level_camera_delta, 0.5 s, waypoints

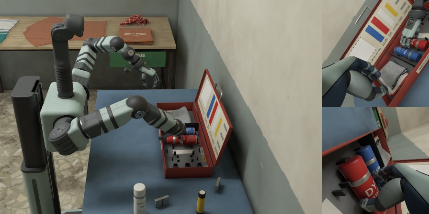R 132 1092 1520, 32 93 18, -4 -18 98, 49, tips 13 8 104, 18 70 105, 3 70 105, -11 70 102. L -29 907 1709, 9 100 -1, -99 9 9, 23, tips 13 -21 104, 18 -57 105, 3 -57 105, -11 -57 103. Base. Camera 1132, 1 52 86, 100 -3 0

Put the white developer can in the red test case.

R484394460500500500499t499500500i500501500m500500500 L500500500500500500501t500500500i500499500m500500500r500500500 B500500500
